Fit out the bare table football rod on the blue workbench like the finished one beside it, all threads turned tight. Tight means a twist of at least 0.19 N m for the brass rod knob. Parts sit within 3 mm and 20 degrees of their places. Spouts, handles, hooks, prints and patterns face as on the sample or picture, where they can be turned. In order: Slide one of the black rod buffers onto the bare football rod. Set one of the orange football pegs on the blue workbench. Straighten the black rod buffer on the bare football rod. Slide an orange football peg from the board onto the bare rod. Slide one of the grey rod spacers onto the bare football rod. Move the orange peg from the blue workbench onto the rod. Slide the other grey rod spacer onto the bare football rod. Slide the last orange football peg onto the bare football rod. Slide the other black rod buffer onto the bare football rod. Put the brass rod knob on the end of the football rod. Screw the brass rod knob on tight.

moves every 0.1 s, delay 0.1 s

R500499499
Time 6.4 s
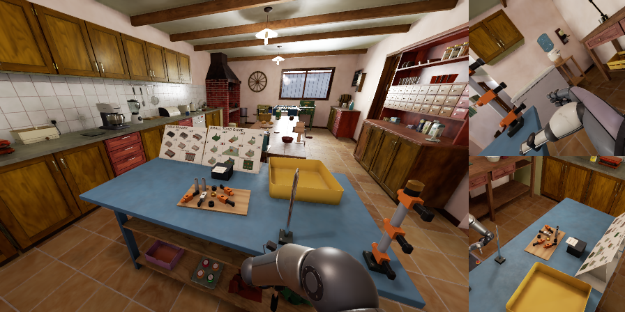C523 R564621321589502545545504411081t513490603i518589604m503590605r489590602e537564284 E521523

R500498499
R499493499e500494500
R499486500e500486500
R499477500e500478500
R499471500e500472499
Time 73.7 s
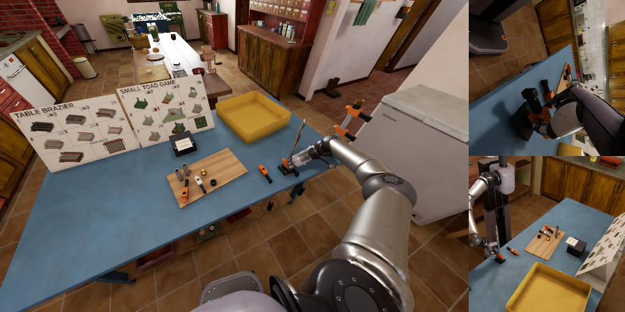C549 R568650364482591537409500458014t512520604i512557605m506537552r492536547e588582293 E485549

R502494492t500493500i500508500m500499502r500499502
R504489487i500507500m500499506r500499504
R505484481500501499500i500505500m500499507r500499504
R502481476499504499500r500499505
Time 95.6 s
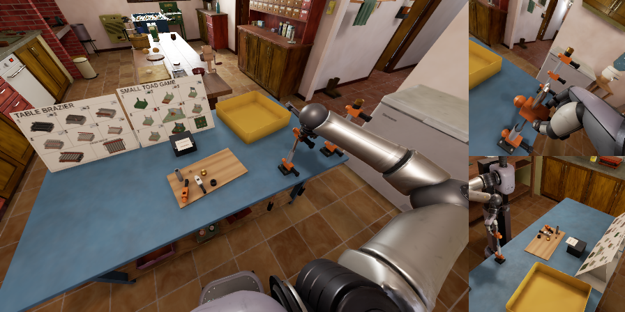C549 R568607365486594531592500540011t513522604i513554605m505538553r492536547e598569280 E485549

R499547499
R499538499
R499525499e500508502
R499514499
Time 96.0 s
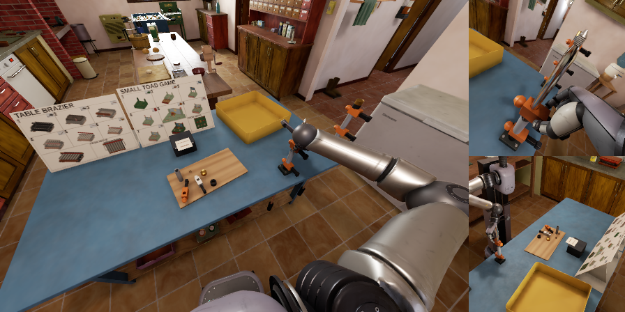C549 R568621365486594531592500540011t513522604i513554605m505538553r492536547e597571281 E485549

R499506499
hold
R499500499
hold
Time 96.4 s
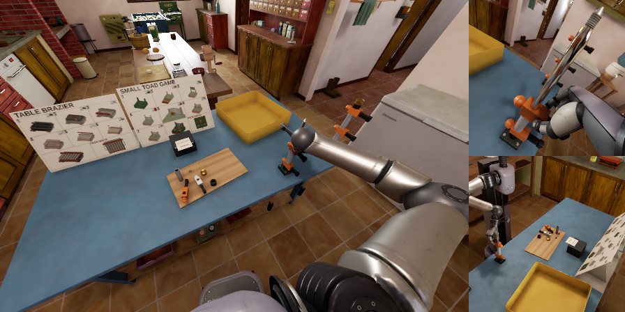C549 R568622365486594531592500540011t513522604i513554605m505538553r492536547e598572281 E485549

hold
Rt500506499i501494499
Rt499500500i500499500
R500500499500499500500t500498500i500501500
R500499499t500497500i500503500
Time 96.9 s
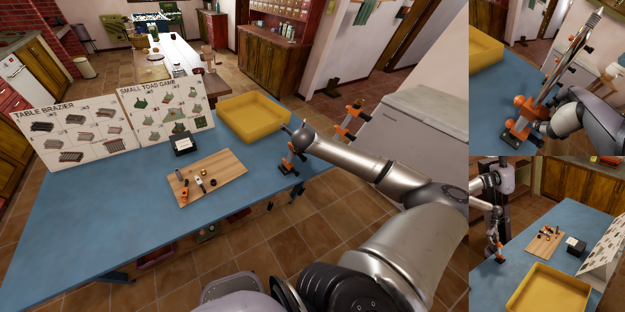C549 R568622365486594531592500540013t513521605i513555606m505538553r492536547e598572281 E485549

R501497496t500497500i500504500
R502494493t500493500i500509500m500499502r500499502
R504489487i500508500m500500505r500499504
R504485481500501500500m500500505r500500505
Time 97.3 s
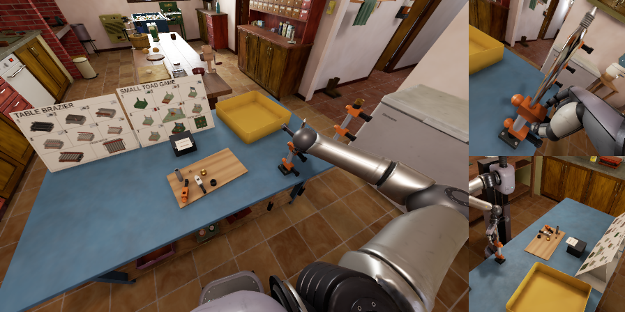C549 R569621363486594531591500541023t513515605i513563606m505537555r492535549e599572279 E485549

R500481474m500500505r500499505
R493479470501500500500m500500504r500499504
R479481470501498500500m500500504r500499503
R465484474501497500500
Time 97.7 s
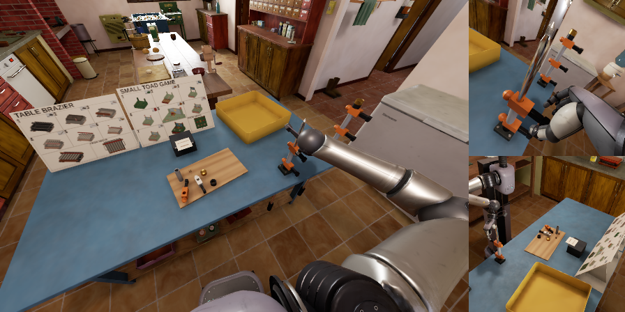C549 R567615354486594532591500541025t513513604i513565606m505537561r492534554e602573273 E485549

R451491482501496500500
R442497490501495501500
R436503497501495501500
R433506501501495501500
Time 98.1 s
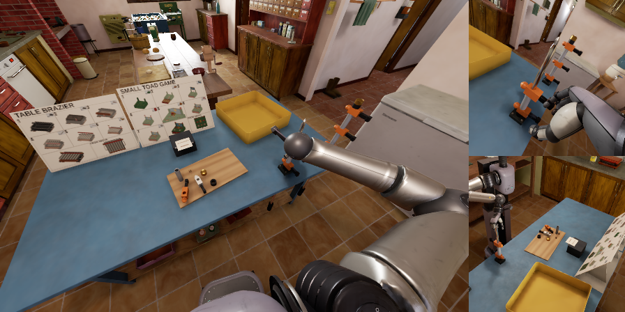C549 R551613350484593532589500545026t513513604i513565606m505537562r492534555e598570281 E485549

R431507503502495501500e465490547
R430507502502495501500e460491546
R430507500502495501500e455492544
R430506499502495501500e452494541
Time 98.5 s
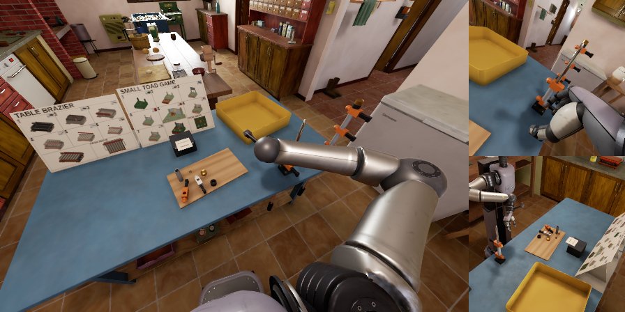C549 R528616351481592533587500550026t513513604i513565606m505537562r492534555e585567296 E485549

R430506499502495501500
R429506499502494502500
R429506499502494502500
R430506498501495502500e442502525
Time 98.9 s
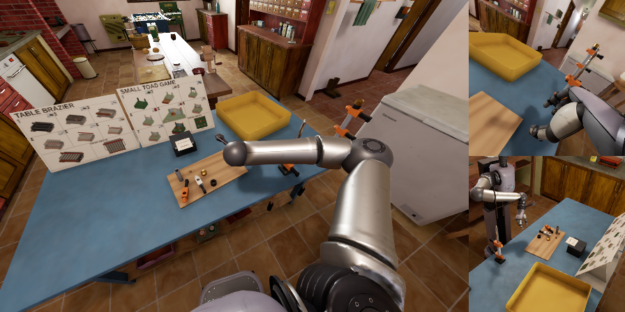C549 R505618351478591534583500555026t513513604i513565606m505537562r492534555e567565308 E485549

R430506498501495501500e441504521
R430506498502495501500e441505516
R430505499502495501500e439507512
R430506498502495502500
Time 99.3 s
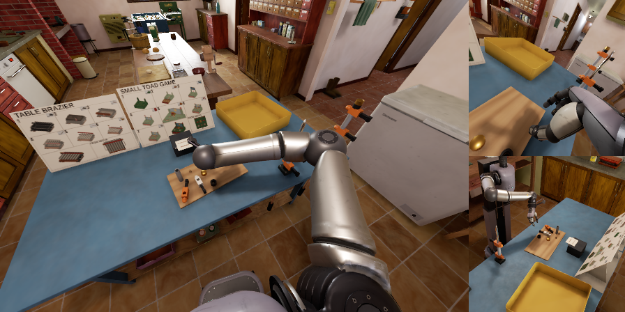C549 R483620351475591534580500560026t513513604i513565606m505537562r492534555e547566314 E485549

R431507498502495502500
R432509497502494502500
R435514496502494501500e444514495
R439518495502495501500
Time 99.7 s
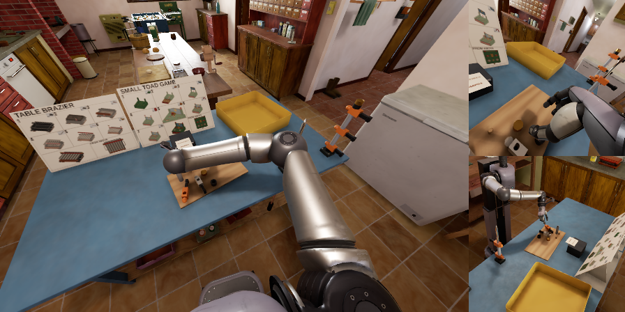C549 R460623350472590534577500564026t513513604i513565606m505537562r492534555e528569314 E485549

R447521494502495502500
R455522493
R468518494501497501500
R479513495
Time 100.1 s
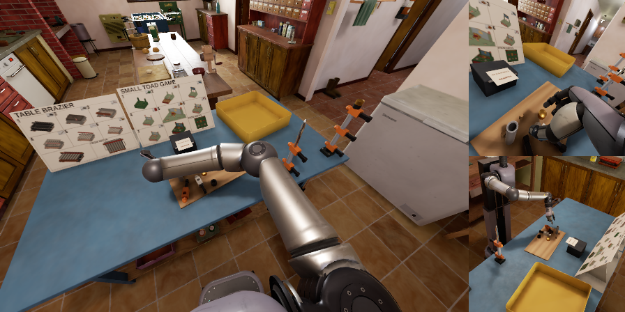C549 R445630349469589534574500567026t513513604i513565606m505537562r492534555e513575311 E485549

R488507497
R494503498500499501500
R497501498
hold
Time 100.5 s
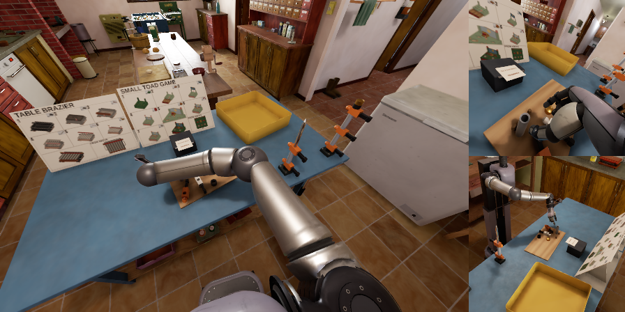C549 R441632348468589534573500568026t513513604i513565606m505537562r492534555e510576310 E485549

R499500499
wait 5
R501499499
R502499499
hold
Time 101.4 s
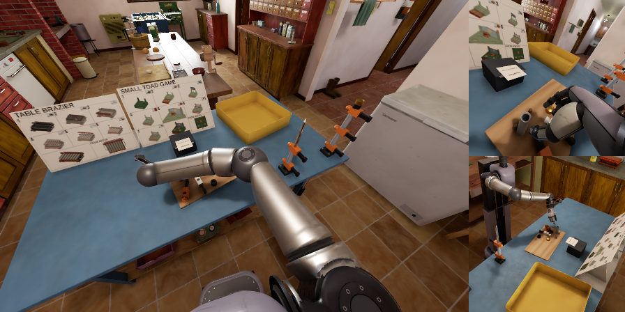C549 R441632348468589534573501568026t513513604i513565606m505537562r492534555e511576310 E485549

hold
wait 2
R498503500t500502500i500497499
R497507502t500507500i500493499m500500499r500500499
R495515504t500501500i500498500m500499500r500500501
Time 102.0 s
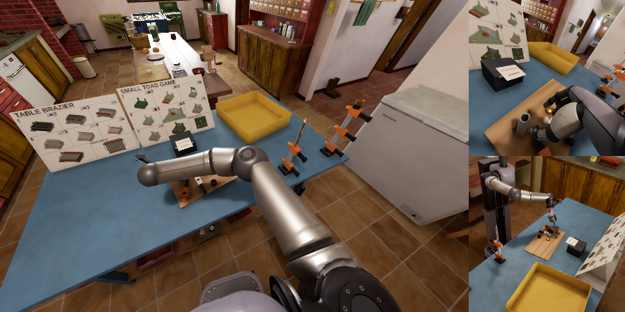C549 R441633348468588534573501568024t513514604i513563605m505537562r492534555e510576310 E485549

R494520506t500505499i500495499m500500499r499500500e491514495
R493524507t499500500i500501500m500500501r500500501e489519494
R492525507
R493523506
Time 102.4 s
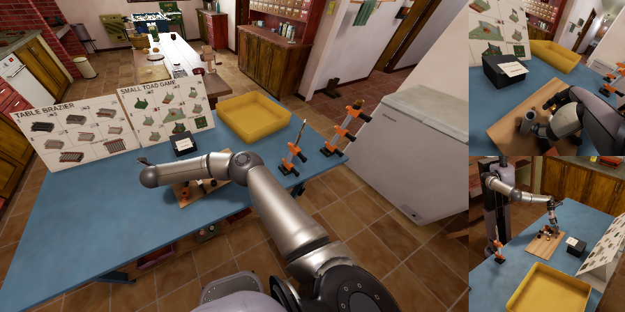C549 R439640350468589533573501568018t512518604i513560605m505537562r492534555e507582308 E485549

R494519505501500500500t500504500i499497500
R496513504t501505500
R497509502t501505500i500496500
R498504501t500504500i500496500
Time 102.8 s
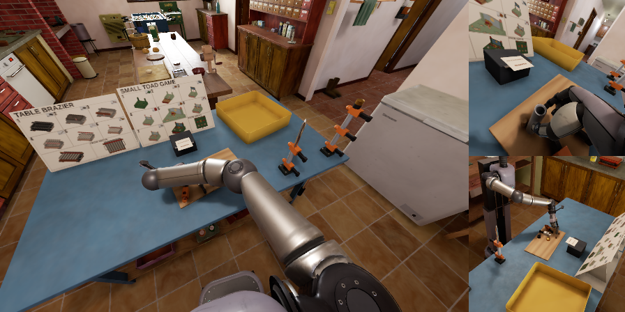C549 R437646352468588534573500568015t513520604i512559605m505537563r492534556e504585306 E485549

Rt500504500i500496500
Rt500504500i500496500
R500500499t500502500i500496500
Rt500503499i501497499m500500499r500500499
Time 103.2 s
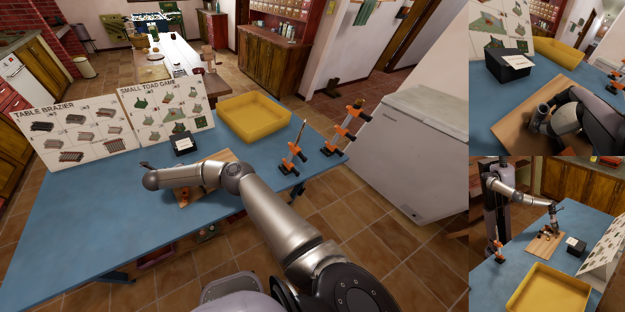C549 R437646353468588534573500568010t513524605i512555605m506537563r492534556e504585305 E485549

Rt500507498i501493498m500500498r500500498
Rt501511497i502490497m500500497r500500497
hold
Rt501511497i502490497m500500497r500500498
Rr500500498
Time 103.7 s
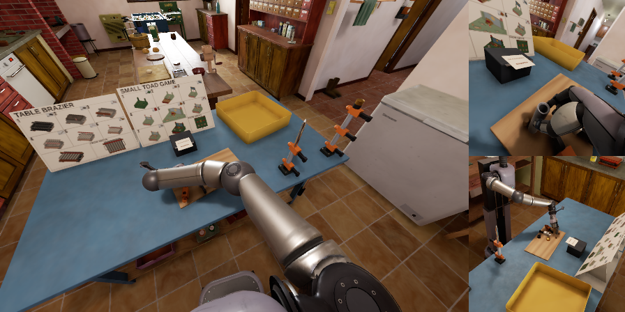C549 R437647352468588534573500568008t513525604i513554605m506537560r492534553e504585305 E485549

R500497500m500500497r500500498
R500492499r500500498
R502485500
R506476500m500500498r500500498
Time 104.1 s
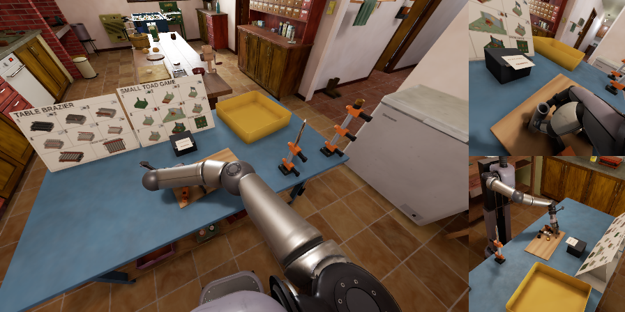C549 R437645352468588534573500568008t513525604i514554605m506537557r492534550e504584306 E485549

R516468501
R527462503e533478517
R539460504500499500500i500490497m500500498r500501499
R550459506
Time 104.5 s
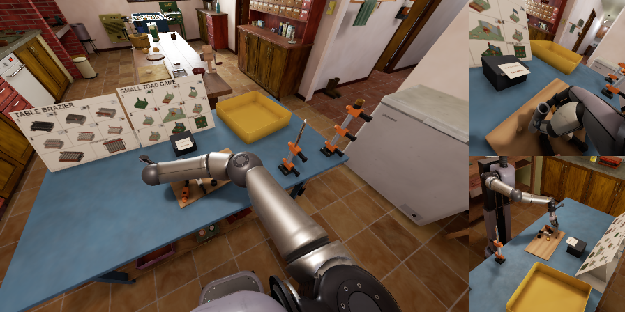C549 R443635353468588534573500568008t513525604i514554605m506537555r492534549e513577311 E485549

R557458506
R560458506500499500500m500501499r500501499e564473510
R560459506e565474504
R560460506e564478499
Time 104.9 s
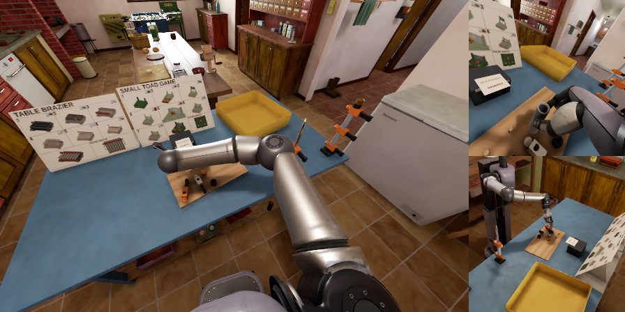C549 R461622356467588534572500569008t513525604i513554605m506538553r492535548e534568315 E485549

R560460507e562479494
R560459507500499499500e562481489
R560459507e559483485
R560460506e560485480
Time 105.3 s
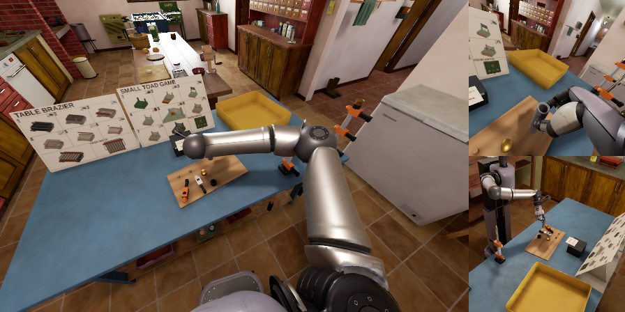C549 R481609358467588533571500570008t513525604i513554605m506538553r492535547e554561312 E485549

R560460506500499500500e556489477
R560460506e553492474
R559459506500499500500e550495472
R560460506
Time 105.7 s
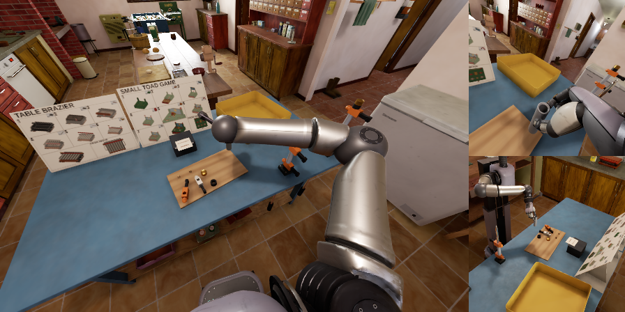C549 R501596361467588533570500571008t513525604i513554605m506538553r492535547e572558304 E485549

R560460506
R559460507500499500500
R559459507
R559459507
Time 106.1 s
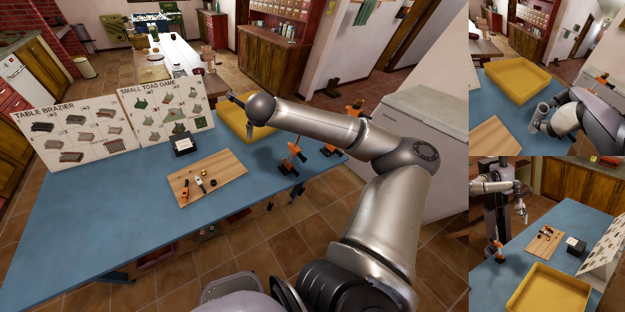C549 R520583363466588533570500572008t513525604i513554605m506538553r492535547e585558294 E485549

R560460506500499499500
R560462506
R560467507
R559474507e515511483
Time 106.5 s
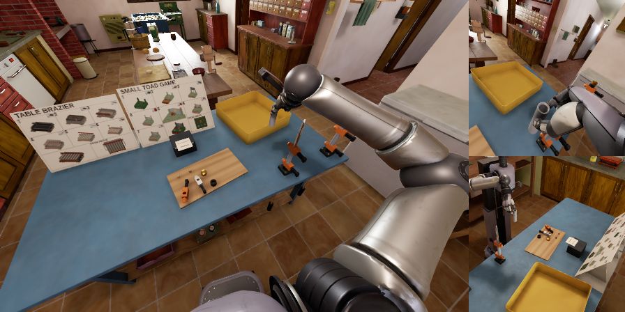C549 R540571366466588532569500572008t513525604i513554605m506538553r492535547e592559286 E485549

R557484507500499500500e514511483
R553493506e513513484
R545497505
R533500503
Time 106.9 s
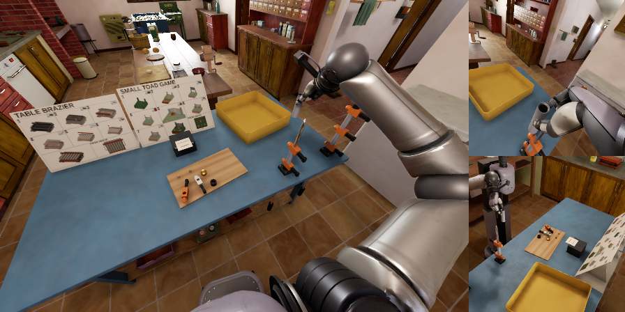C549 R559565368466588532568500573008t513525604i513554605m506538553r492535547e596562281 E485549

R520501502
R510500501
hold
hold
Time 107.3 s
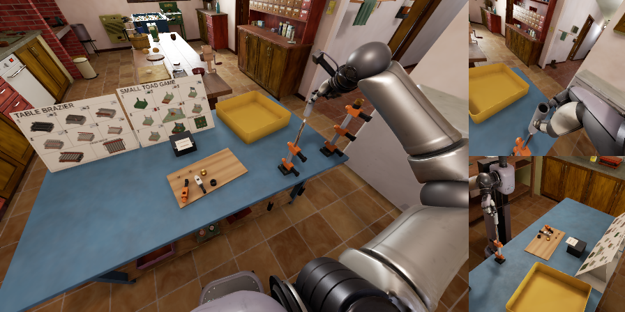C549 R566566369466588532568500573008t513525604i513554605m506538553r492535547e597563279 E485549

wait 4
R498499499
R497499499
hold
hold
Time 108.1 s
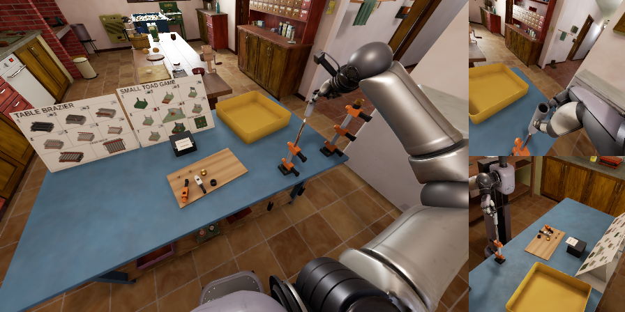C549 R566566369466588532568500573008t513525604i513554605m506538553r492535547e597563279 E485549

hold
hold
R499501500
R500504500
R500510499
